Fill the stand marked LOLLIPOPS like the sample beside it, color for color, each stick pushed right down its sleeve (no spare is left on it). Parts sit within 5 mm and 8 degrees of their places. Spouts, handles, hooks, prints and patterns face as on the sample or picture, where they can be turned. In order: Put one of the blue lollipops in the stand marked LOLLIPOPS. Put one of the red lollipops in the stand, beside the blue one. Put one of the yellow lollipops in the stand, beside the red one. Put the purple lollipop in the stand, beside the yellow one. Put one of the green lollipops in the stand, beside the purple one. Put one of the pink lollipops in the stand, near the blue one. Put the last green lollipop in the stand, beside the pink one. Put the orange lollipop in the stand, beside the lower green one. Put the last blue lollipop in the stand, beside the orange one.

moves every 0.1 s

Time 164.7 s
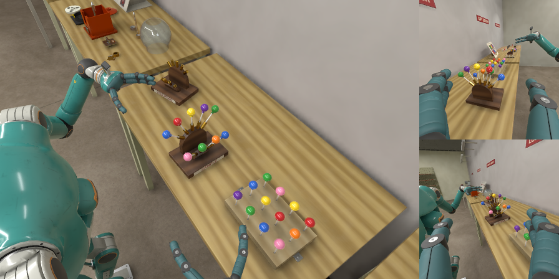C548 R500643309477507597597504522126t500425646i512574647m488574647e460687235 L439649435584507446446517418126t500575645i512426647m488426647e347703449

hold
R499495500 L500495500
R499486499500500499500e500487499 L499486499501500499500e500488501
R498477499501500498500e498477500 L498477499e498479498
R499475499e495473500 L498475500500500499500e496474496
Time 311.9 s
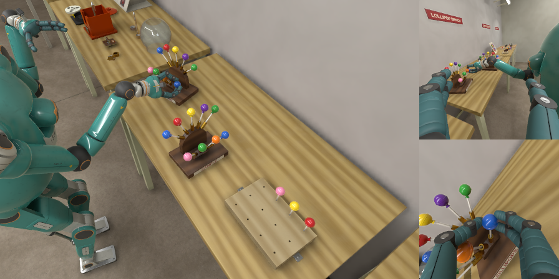C548 R463679491572534561521573435017t500482644i512516646m488516646e381695404 L340638511584507446445517418126t500575645i512426647m488426647e293700507

R498507506
hold
Re503500499
R497509508
R496511510e505500498
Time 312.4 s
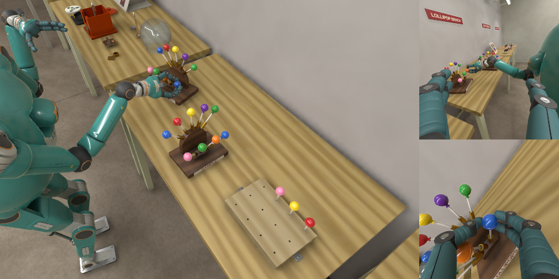C548 R462680491572534561521573435017t500482644i512516646m488515646e381696403 L340639511584507446446517418126t500575645i512426647m488426647e293700507

Re504500499
hold
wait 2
R500508503t500512496i500491497m500491497
R500507502t500501500i500500501m500499500
R501506501t500499500i500502500m500502500
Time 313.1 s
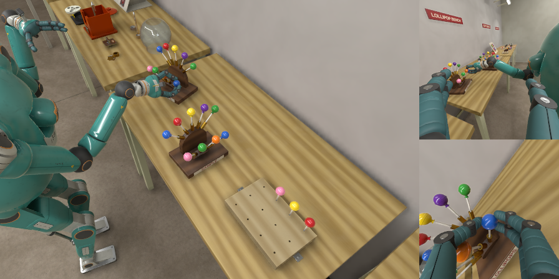C548 R462680493571534562521573435018t500480645i512516646m488515646e382696403 L340639511584507446446517418126t500575645i512426647m488426647e293700507

R501505500t500498500i500503500m500503500
R501502499t500498499i500504500m500505500
R501499496t500494499i500509500m500510500
R498494491t500492500i500509501m500510501
R493490486499500500500t500492500m500508501
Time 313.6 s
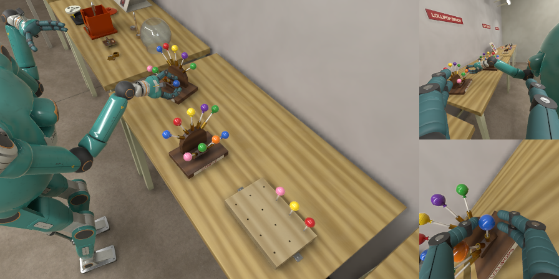C548 R462680491571535561521573434035t500472645i512524646m488524646e382696402 L340639512584507446446517418126t500575645i512426647m488426647e293700508

R486484480497498498500t500497501i500504500e498507490
R480480474494495497500t500501500e500509486
R475479470490492495500e503509484
R472479470488490494500m500501500e506507484
R471481470486490493500t500501500e509505484
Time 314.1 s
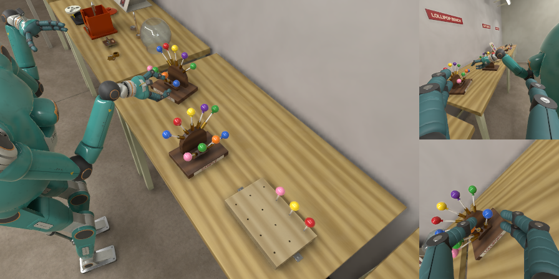C548 R451670477567538564533562429040t500470645i512528646m488528647e383700395 L340639512584507446446517418126t500575645i512426647m488426647e293700508

R472484470486490493500e511504485
R473486471487490493500e511503487
R474487473488490494500e511501490
R479488478491493496500
R485490484495496498500
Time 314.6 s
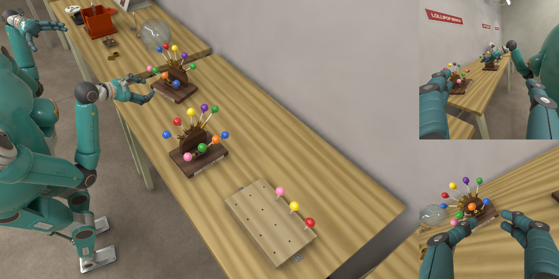C548 R437662462561544566551541425040t500471645i512528646m488528647e388701389 L340638512584507446446517418126t500575645i512426647m488426647e293700508

R492494493
hold
R500500500499500500500
hold
hold
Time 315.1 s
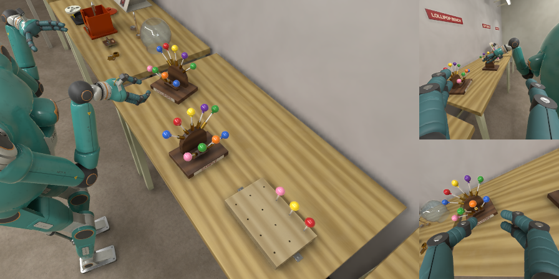C548 R435661460560546566553539424040t500471645i512528646m488528647e389701390 L340639512584507446446517418126t500575645i512426647m488426647e293700507

hold
hold
hold
hold
hold
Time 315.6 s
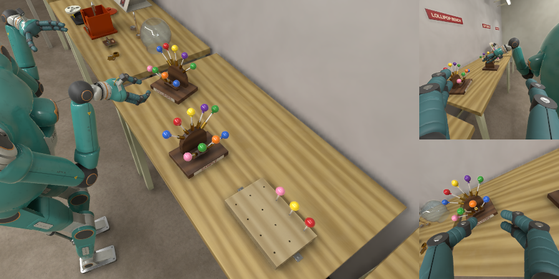C548 R435661460560546565553539424040t500471645i512528646m488528647e389701390 L340639512584507446446517418126t500575645i512426647m488426647e293700507

hold
hold
hold
hold
hold
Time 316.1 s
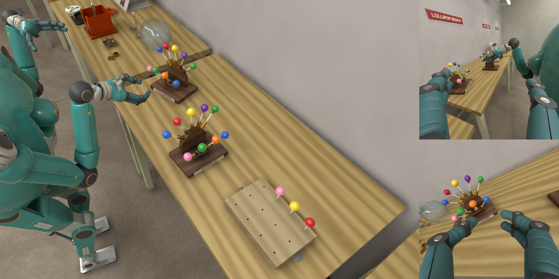C548 R435661460560546565553539424040t500471645i512528646m488528647e389701390 L340639512584507446446517418126t500575645i512426647m488426647e293700507

done
